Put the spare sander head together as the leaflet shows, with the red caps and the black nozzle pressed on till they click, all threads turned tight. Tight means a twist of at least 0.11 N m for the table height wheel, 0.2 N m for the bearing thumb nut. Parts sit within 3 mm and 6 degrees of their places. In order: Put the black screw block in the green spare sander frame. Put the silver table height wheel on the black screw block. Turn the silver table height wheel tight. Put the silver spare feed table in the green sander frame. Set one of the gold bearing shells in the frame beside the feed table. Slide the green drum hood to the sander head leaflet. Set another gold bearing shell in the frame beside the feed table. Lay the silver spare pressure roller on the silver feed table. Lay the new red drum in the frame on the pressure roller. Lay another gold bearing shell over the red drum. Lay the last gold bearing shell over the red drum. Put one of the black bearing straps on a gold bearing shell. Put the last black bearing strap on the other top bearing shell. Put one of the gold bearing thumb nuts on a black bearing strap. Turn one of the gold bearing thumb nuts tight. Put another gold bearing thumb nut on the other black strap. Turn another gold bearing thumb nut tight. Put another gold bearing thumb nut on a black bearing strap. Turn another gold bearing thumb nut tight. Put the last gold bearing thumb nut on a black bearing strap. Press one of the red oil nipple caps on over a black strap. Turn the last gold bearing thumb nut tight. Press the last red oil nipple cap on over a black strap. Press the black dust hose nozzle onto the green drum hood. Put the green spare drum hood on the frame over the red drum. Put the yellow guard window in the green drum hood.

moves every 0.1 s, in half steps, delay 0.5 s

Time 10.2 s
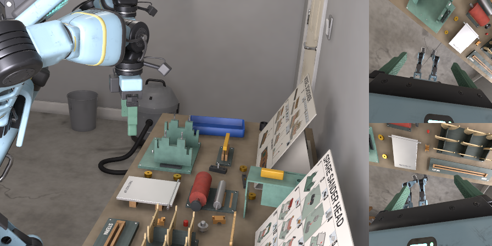C522 R471611526500600500522500403110e423554465 L459595616500600500522500402110e428572678

hold
R500506500 L500508500e508516497
R500522500e500514504 L502522500e518544497
R502540500500500502500e500528504 L502540500500500502500e518556499
R502548500e502538502 L502548500e510552501
R500550500e502542500 L500550500e508548505
R498544500e502540498 L498544500e506544506
R498538500e500536498 L498538500e504538504
R500524500500500498500e496532500 L498524500e502530500
Re494520500 L498510500500500498500e502516498
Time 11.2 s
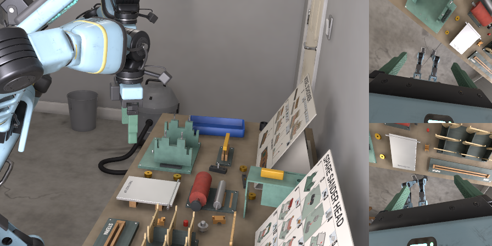C522 R471620526499600500522501403110e424560466 L460605616499600500522500403110e431583678

hold
hold
R500502500
L502502500
hold
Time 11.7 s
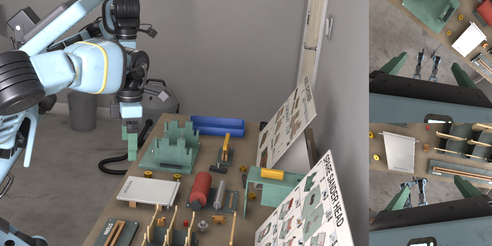C522 R471627526500600500522501403110e423569465 L459612616500600500522500403110e432592678

R500500498
R500500496500502500500
R501498492502504500500
R501498488502504498500
R503496482502506498500e485502489
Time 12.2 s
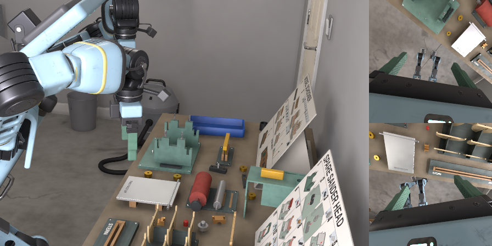C522 R471627526500600500522500403110e423568465 L459612616500600500522500403110e432592678

R503496480502508498500e481502489
R502496476504508498500e481506485
R500496472504510498500e479512482
R500496470506512498500e476514480
R500496468506512500500e476516478
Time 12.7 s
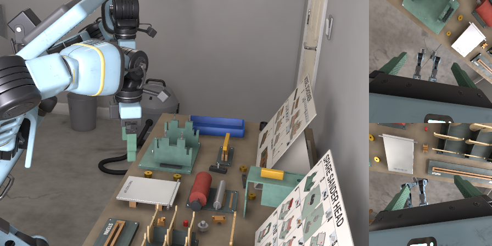C522 R471626523501600502519501402110e421569463 L459612616500600500522500403110e432592678

R499496466506512500500e476518476
R499500464508512497500e474522476
R497502464508512497500e472526474
R497504464510512499500e474530474
R497506466510514499500e474532474
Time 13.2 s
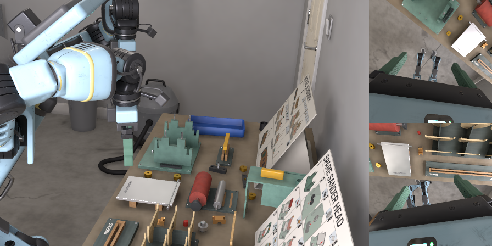C522 R471625515503600507508507401110e415573458 L459611616500600500522500403110e432592678

R496508468510512499500e476536474
R496510470512510501500e480540475
R496514474514510501500
R496518478514510501500
R497518484512508503500
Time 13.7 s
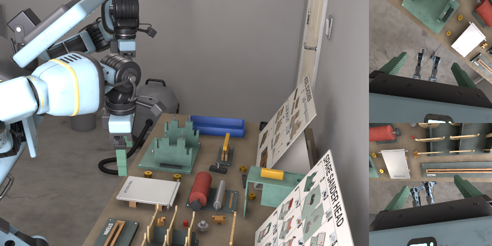C522 R471626506506599515497515401110e408581450 L459612616500600500522500403110e432592678

R499520488512506503500e497548482
R502522494514504503500e503556482
R502524502514502503500e507556485
R503524508514500505500e511552489
R503524514512496505500e518548493
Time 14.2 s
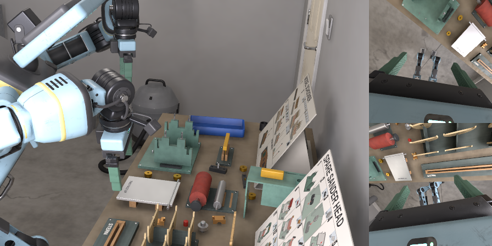C522 R470630499506596527488527405110e403593444 L459612616500600500522500403110e432592678

R505522518510494503500e524546496
R508522523510494503500e528548498
R508518529508492503500e534542501
R508516533506490504500e538534503
R509514537504490504500e541530509
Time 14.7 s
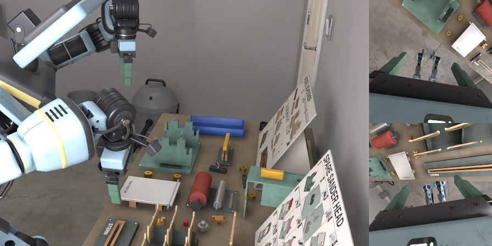C522 R470636500503592539486540409110e405607440 L459612616500600500522500403110e432592678

R509510539502488502500e545526511
R509508539500486502500e545518515 Le498500500
R509504539500486500500e547510517
R509502541498486498500e543500517 Le500502500
R505502540494486500500e545494517
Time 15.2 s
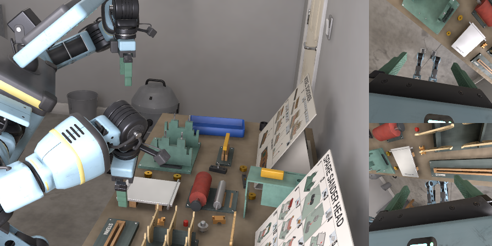C522 R473641508497589546492546411110e415618441 L459612616500600500522500403110e432592678

R507496538492486499500e546488521 Le500502500
R507496534490488499500e544486521
R504496530490488497500e538480521 Le500500500
R504494528488490495500e532476522
R506492524486490495500e530472522
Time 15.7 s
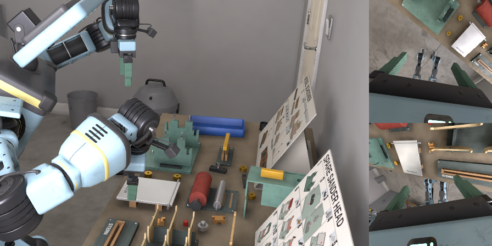C522 R475642519490590543503544410110e427620446 L459612616500600500522500403110e432592678

R505492520486490495500e526468520
R505492516486492495500e522464520
R505490512486494495500e517464519
R505490510486496495500e517470519
R505490508486496495500e513468517
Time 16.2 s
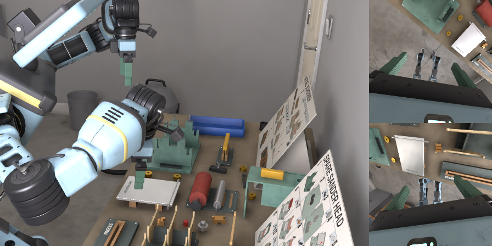C522 R476641527489594532515533407110e437614452 L459612616500600500522500403110e432592678

R504490504486496495500e507466514
R504488502488498495500e505468514
R504488500488498495500e505468516
R504490498488500495500e503472512
R504492498490500495500e501474512
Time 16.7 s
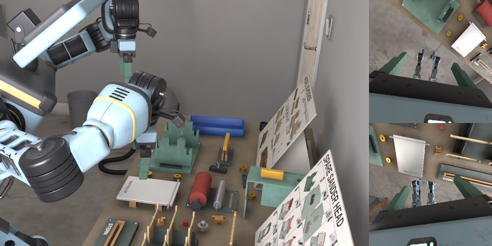C522 R478638531493598517522518404110e442605458 L459612616500600500522500403110e432592678

R504492498490500495500e501478510
R504492498492500497500e501482508
R504494498494500496500e498484506
R502496498496500496500e498486506
R500496498496500498500e498488504
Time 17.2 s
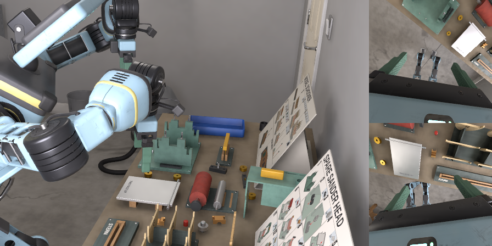C522 R479635530497600506523506403110e443596461 L459612616500600500522500403110e432592678

hold
hold
hold
R522500526500492496462e523504518
R544502555502482494500e549510542
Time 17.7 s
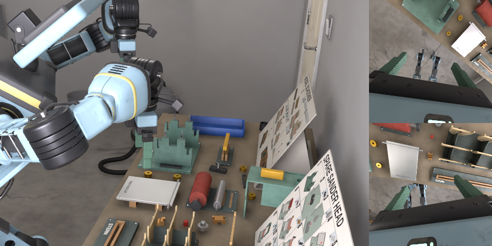C522 R479634530500600500523500403110e443592463 L459612616500600500522500403110e432592678

R562506582503474492500e563508564
R573508595503470490500e562498578
R576512601505468488500e556494584
R576514603507468487500e550498585
R578518605507468489500e549508589
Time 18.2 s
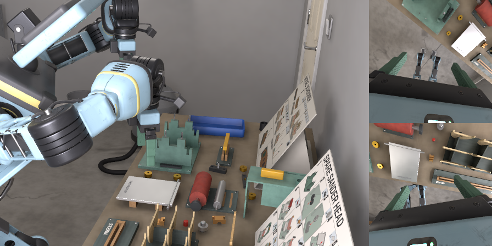C522 R486634537503600501532500405087e448593468 L459612616500600500522500403110e432592678

R578524603507468489500e543512589
R576532603507468489500e537518590
R576534601507468489500e533526592
R574542599509468489500e529534592
R571550595511468489500e523540589
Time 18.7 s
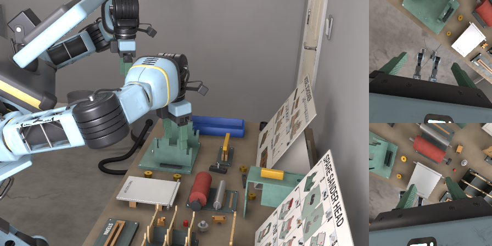C522 R504637562510599507556500417072e464593491 L459611616500600500522500403110e432592678

R565564587509468489500
R558574580509468491500
R547584563510470493500
R533586544510474493500
R520572525508480493500
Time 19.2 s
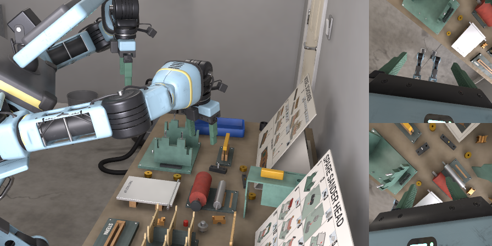C522 R524648590514597519578501437072e472601516 L459612616500600500522500403110e432592678

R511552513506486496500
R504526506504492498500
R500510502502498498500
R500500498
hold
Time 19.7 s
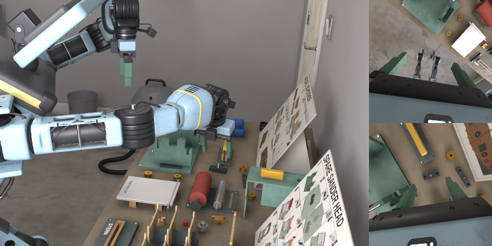C522 R534669605513595530591500459072e474617533 L459612616500600500522500403110e432592678

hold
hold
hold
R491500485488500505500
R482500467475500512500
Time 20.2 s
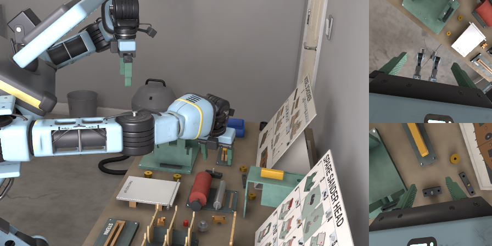C522 R535673606513594532593500462072e474620532 L459612616500600500522500403110e432592678

R477498458467500514500e494474529
R475498454465500515500e494478529
R479500461471500512500
R486504471479500510500
R491504487488500507500
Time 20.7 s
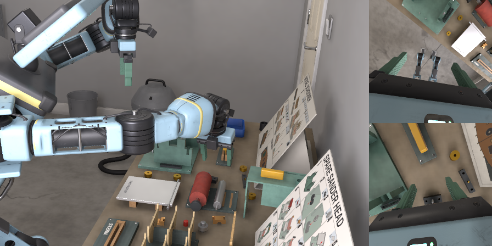C522 R532673601508598520593500462072e474618534 L459612616500600500522500403110e432592678

hold
R500500500
hold
R500502498
R496512494
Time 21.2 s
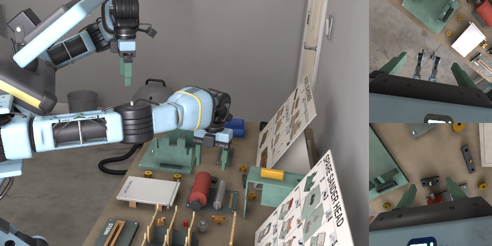C522 R528673593499600501593501462072e472616540 L459612616500600500522500403110e432592678

R491524489500500498500
R493532490
R498534496
R500532500
R500526500
R500514500
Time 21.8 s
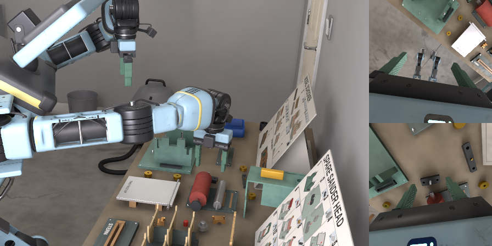C522 R527675593499600501593501462072e473617537 L459612616500600500522500403110e432592678

hold
hold
R500500500500500500460
R500500500500500500460
R500500500500500500460
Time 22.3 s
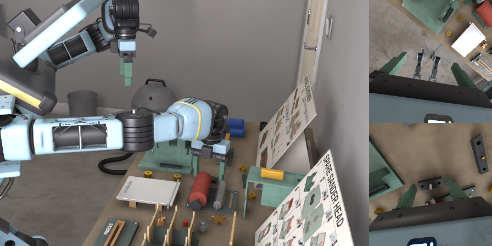C522 R527683592500600501593500462072e473620536 L459612616500600500522500403110e432592678

R500500500500500500490
R500500500500500500490
R500500500500500500490
hold
hold
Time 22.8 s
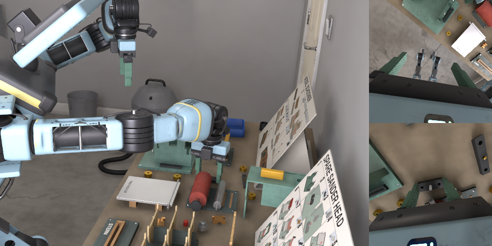C522 R527683592500600501593500462055e473620536 L459612616500600500522500403110e432592678

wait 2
R500466502500504500500 L488508527e478488532
R500428502500512500500 L474518558e455484568
R496394504500526500500 L462526585e430478589
R491378509500536500500 L455534600e421494598
R485370515500540500500 L454536606e425524596
R480374524500540500500 L454538606e428542588
R467382537500542500500 L454540606e422548582
R452394550498542500500 L456540604e417548572
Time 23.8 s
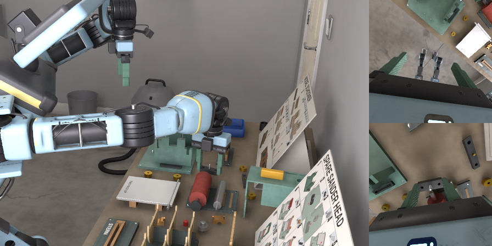C522 R527669592500600501588500453055e473613536 L454615627501600500522500403110e423589690

R435418567498540500500 L459540593e416542560
R426444580500540500500 L464540581
R418484586500542500500e475478542 L474536560
R416520588500542500500e479492536 L485530539
R420552582500542500500e489510535 L493518519
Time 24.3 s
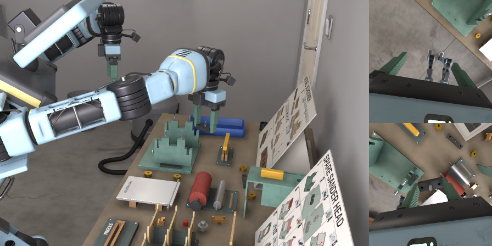C522 R519637600500600500564500423055e468597544 L441626655501600500522500402110e401599714

R427574576502542502500e494524533
R437592565502540502500e500540530
R446602556502540500500e508566531
R459606543502540500500e512578523
R470604530502538500500e507566518
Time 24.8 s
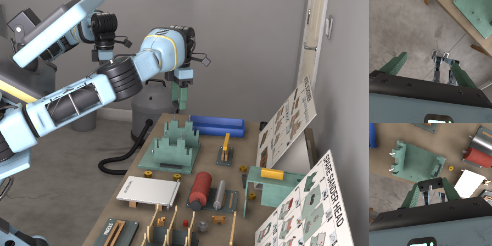C522 R497635623501600499530499404055e462593556 L435635669500600500522500402110e387607722

R481590517500530500500e501544510
R491570509500520500500
R498542504500512500500
R500528500
R500514500
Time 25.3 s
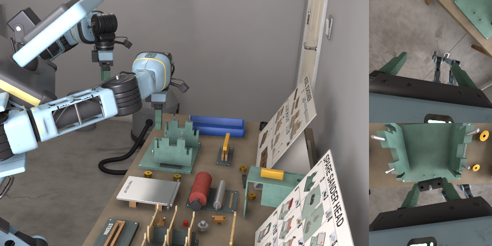C522 R484662637500600500492500400055e463608563 L435635669500600500522500403110e386606722

hold
hold
hold
R498502498
R496506496502500500500
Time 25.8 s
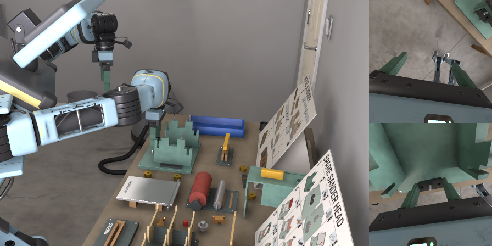C522 R482674638500600499482499402055e463615564 L435635669500600500522500403110e387607722

R496508494
R498508494
R498508496
R498510500
R500510500
R500510500
R500508500
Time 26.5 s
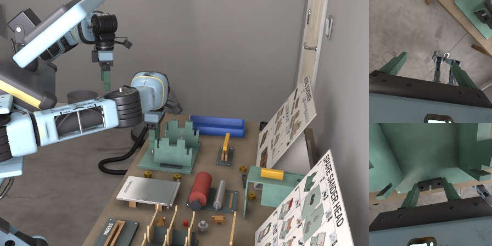C522 R482676637500600500482500402055e464615562 L435635669500600500522500402110e387607722

R500510500
R500510500
R500508500
R500504500
hold
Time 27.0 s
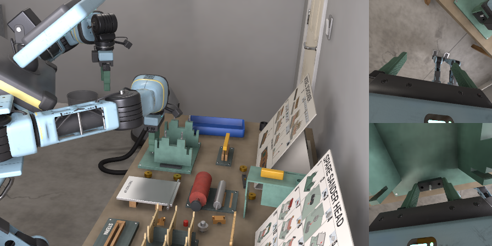C522 R481679637500600500482500402055e464617562 L435635669500600500522500403110e387607722

hold
R500502500500500500514
R500502500500500500506
R500502500
hold
